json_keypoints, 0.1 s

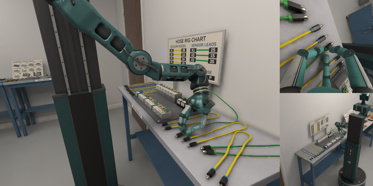R 198 390 907, 8 -61 -79, -80 -51 31, 18, tips 0 -17 153, 15 9 152, -15 9 153. Base. Camera 630 72 1230, -91 29 -30, 32 95 -6
{"arm": {"points": [187.9, 463.0, 1002.1, 213.3, 400.1, 901.3, 182.9, 380.5, 913.0], "thumb": [0.0, -17.3, 152.7], "index": [14.9, 8.6, 152.1], "middle": [-15.2, 8.8, 152.6]}, "base": [0.0, 0.0, 0.000]}

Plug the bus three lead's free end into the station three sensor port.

{"arm": {"points": [188.4, 459.6, 988.0, 213.7, 396.6, 887.2, 183.1, 377.1, 898.9], "thumb": [0.0, -17.2, 152.6], "index": [14.5, 8.9, 152.2], "middle": [-15.1, 9.0, 152.7]}}
